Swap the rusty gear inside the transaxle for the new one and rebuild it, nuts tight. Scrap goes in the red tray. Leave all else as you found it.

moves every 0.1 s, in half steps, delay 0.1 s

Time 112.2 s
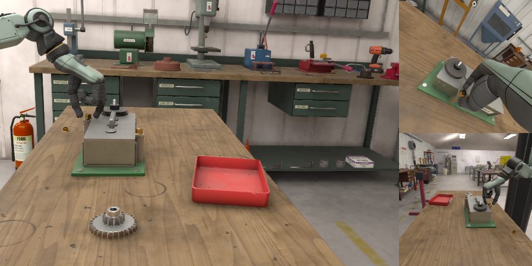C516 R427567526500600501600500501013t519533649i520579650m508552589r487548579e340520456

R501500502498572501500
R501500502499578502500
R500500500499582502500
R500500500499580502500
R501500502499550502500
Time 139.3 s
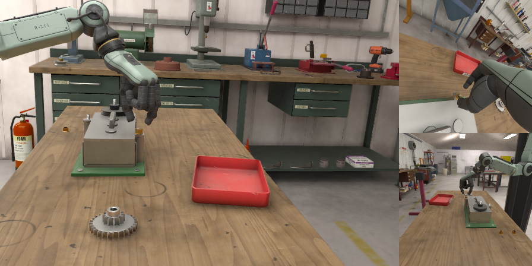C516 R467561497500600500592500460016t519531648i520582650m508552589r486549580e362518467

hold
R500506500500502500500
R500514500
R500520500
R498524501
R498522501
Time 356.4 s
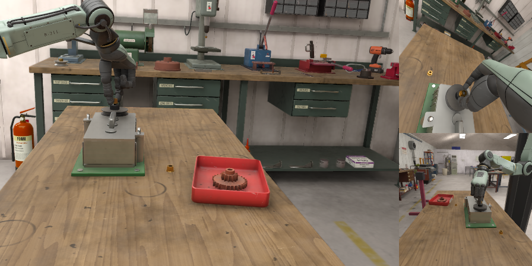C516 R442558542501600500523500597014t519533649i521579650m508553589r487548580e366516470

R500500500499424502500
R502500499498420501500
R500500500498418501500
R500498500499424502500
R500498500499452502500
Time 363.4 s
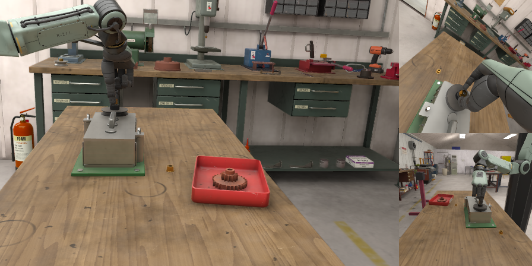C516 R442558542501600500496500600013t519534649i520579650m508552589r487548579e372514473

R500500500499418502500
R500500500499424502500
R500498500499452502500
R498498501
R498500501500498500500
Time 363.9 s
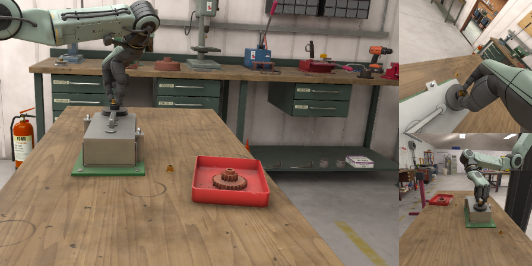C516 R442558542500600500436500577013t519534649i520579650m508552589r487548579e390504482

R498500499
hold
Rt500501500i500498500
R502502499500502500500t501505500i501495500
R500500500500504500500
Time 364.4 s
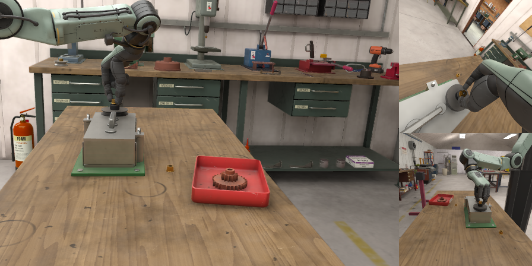C516 R442558542500600500435500576012t519534649i520578650m508552589r487548579e390504482

R498500501500506500500t500504500i500495500
R500500500500508500500t500504500i500495500
R500500500500510500500t500504500
R500498500500518500500t500502499i500497499
R500500500500544500500t500506498i501493497m500500497r500501497
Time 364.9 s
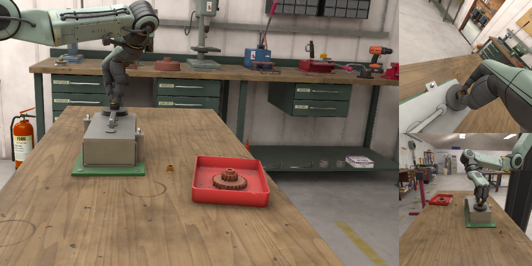C516 R442558542500600500440500580004t519540649i521572651m508552589r487548579e389505481

R500500500499570498500t501511496i502488495m500500496r500500496
R498500499499580498500i502489496
R498498499500580500500t502511497i502489497m500500496r500500497
R500498500500576500500m500500496r500500497
R500500500499572498500m500500496r500500497
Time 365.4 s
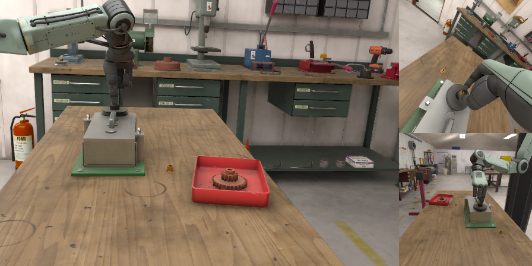C516 R442558542499600500496500600002t518541648i522571650m508553585r487548575e373514473

R498498499501568498500m500500496r500501497
R498498499501566498500m500500496r500501497
R498500501499562498500
R498500501498558499500m500500497r500501497
R500500500500556500500
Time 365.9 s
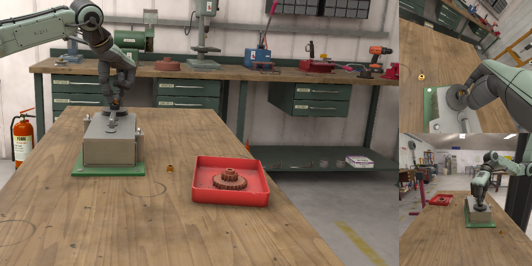C516 R442558542500600500557500582002t519541648i522571650m508553579r487549570e358518468

R500500500500556500500m500501498r500501498
R498498501498556499500
R498498501498556499500r500502499
R498500501500558500500
R498500501500560500500
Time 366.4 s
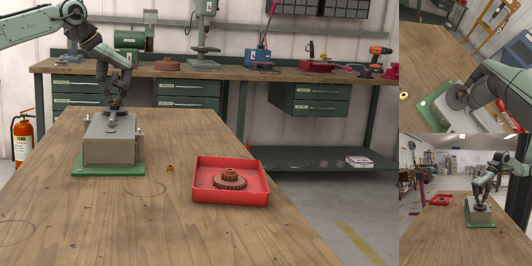C516 R442558542500600500591500541003t519541648i522571650m508554576r487551568e354519469

R500498500498562501500
R501498502498566501500
R499500502498570501500
R498500501498572501500
R500498500498576501500
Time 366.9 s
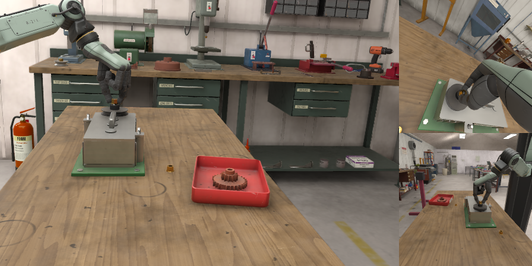C516 R442558542500600501598500481003t519541648i522571650m508554576r487552567e358517477

R501498502498578501500
R501500502499580502500
R500498500499574502500
R500498500499546502500
hold
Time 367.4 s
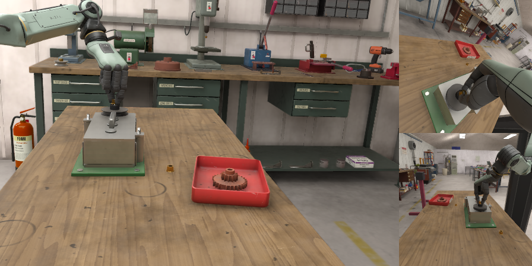C516 R442559542501600500561500421003t519541648i522571650m508554576r487552567e369509494

hold
R500498500500500500500t503511497
hold
hold
hold
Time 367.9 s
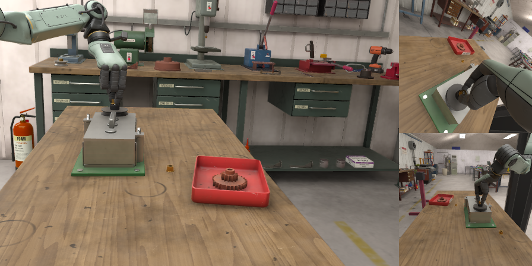C516 R442558542500600500555500417003t520541648i522571650m508554576r487552567e370508496

hold
R500498500500496500500t502506498i501494498
R500500500500492500500t499500500i500500501
R500500500500486500500t500499500i500501500
R500500500500476500500
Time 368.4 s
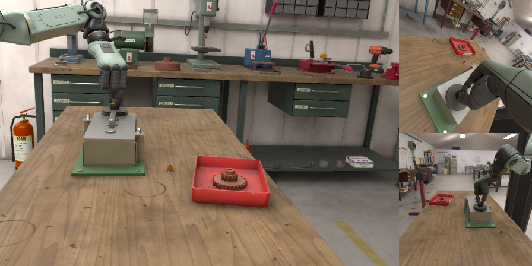C516 R442558542500600500559500419004t519540648i522572651m508554576r487552567e370508496

R500500500501452502500t500499500i500501499
R498500501501432502500
R498500499502424499500t500495500i499505500m500500501r500500501
R498500499501422498500i499506500m500501504r500498505
R499500498501424498500m500500506r500499506
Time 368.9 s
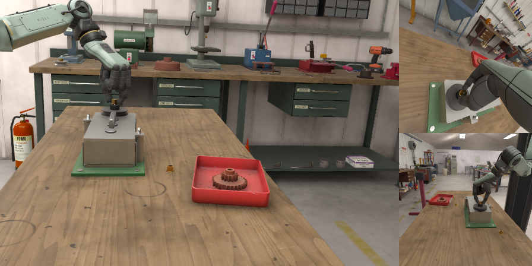C516 R442558542499600500592501462010t519536649i521576650m508554577r487552568e362514484

R499502498502428499500i499502500m500499509r500499506
R500502500502432499500r500499506
R500500500502436499500i500499500m500501504r500498505
R499500498500440500500m500500503r500498504
R499500498500442500500r500499503
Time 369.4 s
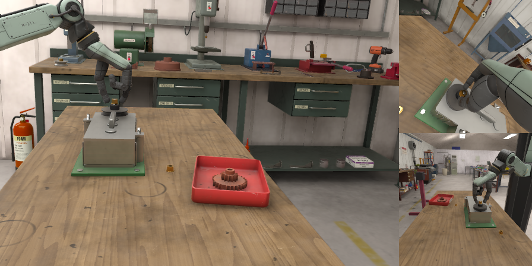C516 R442558542500600499597500526014t519534648i520579650m508554586r487549578e355518471

R500502500502444499500
R502502499502444501500m500500502
R502500499501444502500
R500500500500444500500
R500500500500444500500
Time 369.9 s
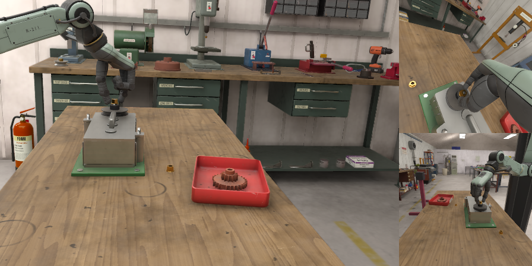C516 R442558542500600499569500572013t519534648i521579650m508553589r487549580e356518468

R500500500501442502500
R500500500501438502500
R502500499500434500500
R502500499500430500500
R500500500501426502500
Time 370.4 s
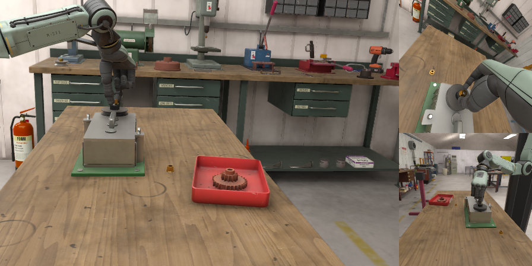C516 R442559542501600500517500598013t519534648i521579650m508553590r487549580e366516470

R500500500501422502500
R500500500499420502500
R500500500498420501500
R500498500498424501500
R500498500499452502500
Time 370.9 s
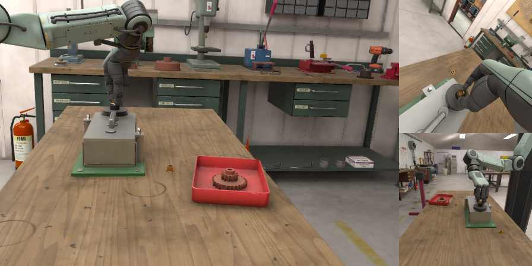C516 R442559542501600501446500584013t519534648i521579650m508553590r487549580e384508479

hold
R498500499498498501500
hold
Rt500501500i500498500
R500502500500502500500t500504500i500495500
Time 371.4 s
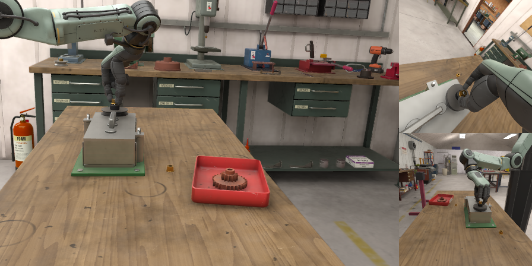C516 R442558542500600500435500576013t519534648i521579650m508553590r487549580e390504482

R500502500500504500500i500495500
R500500500500506500500t500504500i500495500
R499498498500508500500t500504500i501495500
R499498498500510500500
R500500500500518500500t500504500i500499500
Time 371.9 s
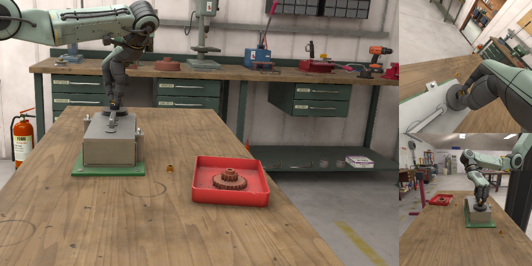C516 R442558542500600500439500579005t519539649i521573651m508553590r487549580e389505482

R500500500500544500500t500502499i500495498
R500500500500570500500t501506498i501491497m500499497r500500497
R498500501499580498500t501511497i502486496m500499496r500500496
R498500499499580498500t501512497
R498500499501576498500i502487496m500500496r500500496
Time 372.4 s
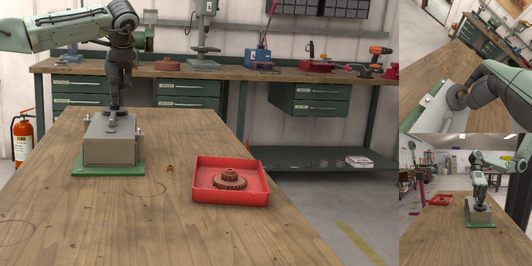C516 R442559542500600499489501599002t519541648i521571650m508552587r487549577e377512475

R500500500502572499500m500500496
R500500500500570500500m500500496r500500497
R498500501499566498500m500500496r500501497
R498500499499562498500
R499500498499560498500m500500496r500501497
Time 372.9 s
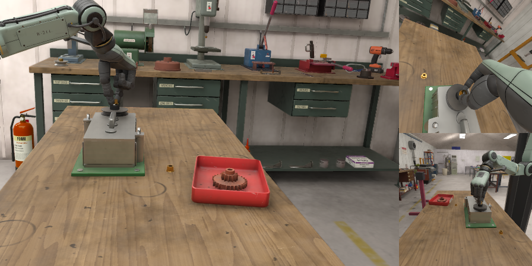C516 R442559542499600500552500585002t519541648i521571650m508552581r487549572e361517469

R500500500499558498500
R498500501499556498500t502511497m500501497r500501497
R498500501499556498500
R500500500498556501500
R500500500498556501500m500501499r500501499
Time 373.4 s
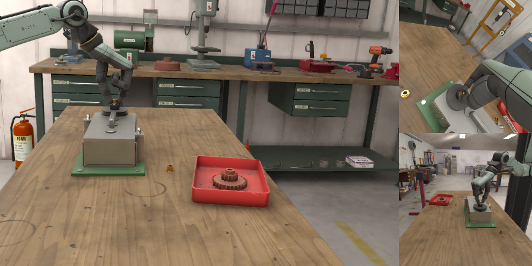C516 R442559542500600500589500546002t519541648i521571650m508553577r487551568e354519468

R498500501500558500500
R498498501500562500500
R500500500498566501500
R500500500498570501500
R498500501498574501500
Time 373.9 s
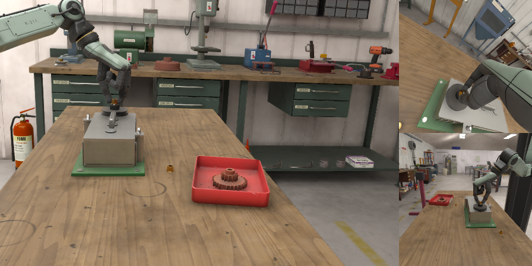C516 R442559542500600500599500488003t520541649i521571650m508554576r487552567e357517475

R498500501498576501500
R498500501498578501500
R500500500500580500500
R500498500500574500500
R500498500499546502500
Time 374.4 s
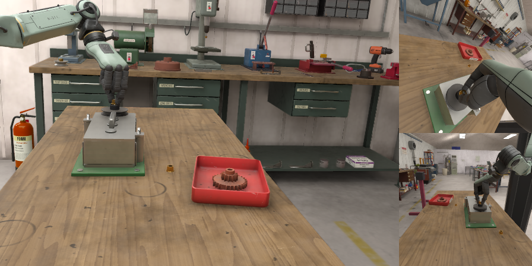C516 R442559542501600500566500425003t520541649i521571650m508554576r487552567e366511491

hold
hold
hold
hold
R500500500500496500500t501509497i501490497
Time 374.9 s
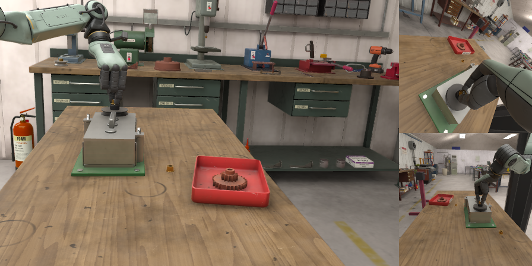C516 R442559542500600500555500417003t520541649i521571650m508554576r487552567e370508496

R498500501500492500500t500503499i500497499
R498500501500484500500t500499500i500501500
R500500500500474500500
R500500500502454499500t500499500
R498500501502432499500t500499500i500501500
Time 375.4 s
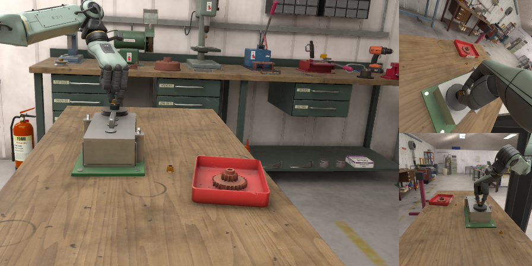C516 R442559542500600500568500427005t520539649i521573651m508554576r487552567e368509494

R498500499500422500500t500497500i500503500
R499500498499422498500t500494500i499506499m500499503r500499503
R500500500501426498500t500496500i499506499m500499504r500499506
R500500500502430499500i500503500m500499509r500499506
R500500500502432499500m500499505r500499507
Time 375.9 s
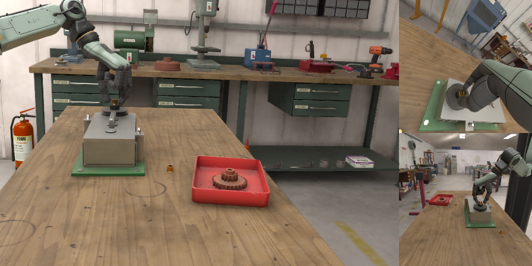C516 R442559542500600499599500489013t520534649i520579650m509553579r487550572e358516478

R500500500502436499500i500499500r500499506
R499500498502440499500m499500503r500498505
R502500499502442499500m499501504r500499503
R502502499502442501500
R500502500501444502500m500500503
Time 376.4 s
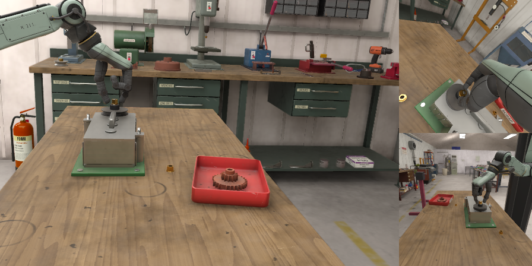C516 R442559542500600500589500547013t520534649i521579650m508553587r487548579e354519469

R500500500500446500500m500500502
R500500500500444500500
R499500498500442500500m500500501
R502500499502440501500
R500500500501438502500
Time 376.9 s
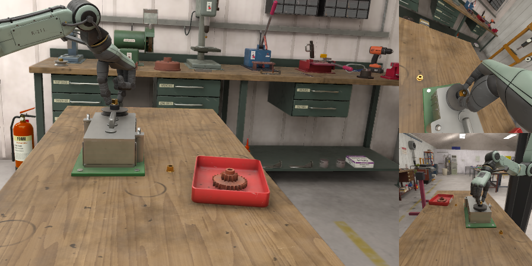C516 R442559542500600500552500586013t520534649i521579650m508553589r487548580e358518468

R500500500500434500500
R500500500500430500500
R502500499501428502500
R502500499499424502500
R502500499498420501500
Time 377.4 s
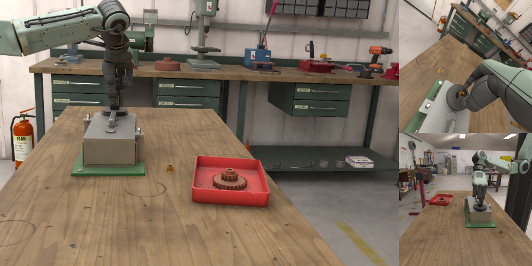C516 R442559542500600500489500599013t520534649i521579650m508553589r487548580e372514473

R500500500498418501500
R500498500499424502500
R498498501499452502500
hold
hold
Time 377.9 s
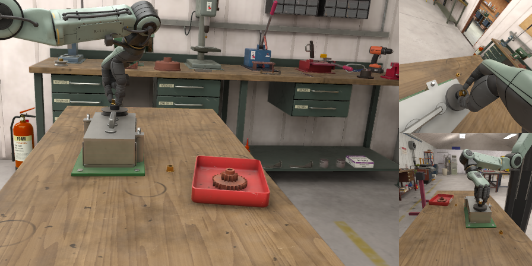C516 R442559542500600500435500576013t520534649i521579650m508553589r487548580e390504482

hold
R500500500500502500500t500503500i500497500
R502500499500504500500t500505500i501493500
R502502499500506500500i501495500
R500500500500508500500t500504500i501495500
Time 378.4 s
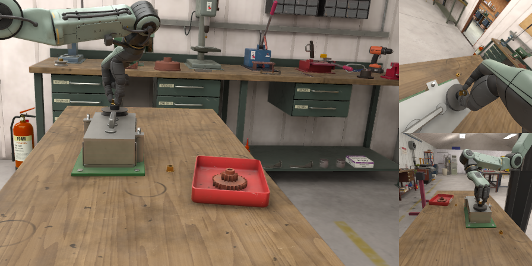C516 R442559542500600500436500577007t520537649i521575650m508553589r487548580e390504482

R498498501500512500500t500504500i500496500
R498498501500518500500t500504500i500496500
R500500500500544500500t500504499i500496499r500500499
R500502500499570498500t501509497i501492497m500500496r500500497
R498500499499578498500t501512496i502489496r500500496
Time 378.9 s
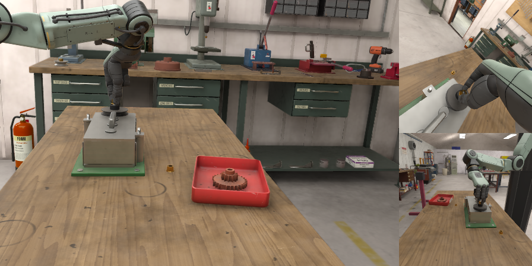C516 R442559542499600500459500591003t520540649i521572650m508553589r487548579e385508479

R498500499502580499500i502489496m500500496
R500500500502578499500t502512497i502487496m500500496r500500497
R500498500499572498500m500500496r500500497
R500498500499568498500m500500496r500500497
R498500501499566498500m500500496r500501497
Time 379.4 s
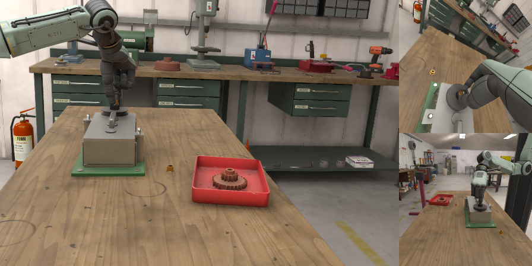C516 R442559542499600500530500596002t519541649i521571650m508553582r487549574e366516471

R498500501499562498500t501512496r500501497
R500500500499560498500m500500497r500501497
R500500500499558498500m500500497r500501497
R500498500499556498500
R500498500500556500500
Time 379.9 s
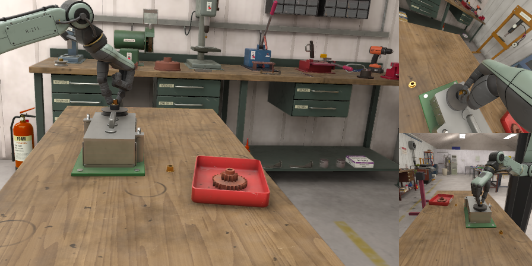C516 R442559542500600500577500564002t519541648i521571650m508553577r487550569e356518468

R500500500500556500500m500501499r500502499
R500498500500558500500
R500498500500560500500
R500500500498562501500
R500498500498564501500
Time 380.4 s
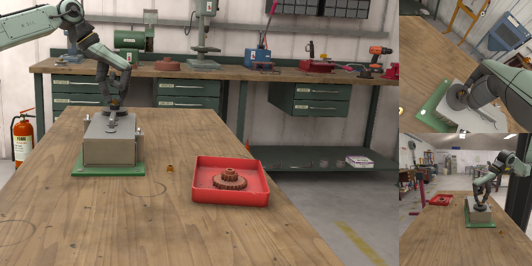C516 R442559542500600501599500514003t519541648i521571650m508554576r487552568e355518471

R500498500500568500500
R500500500500574500500
R500498500498576501500
R498498501498578501500
R500500500498580501500
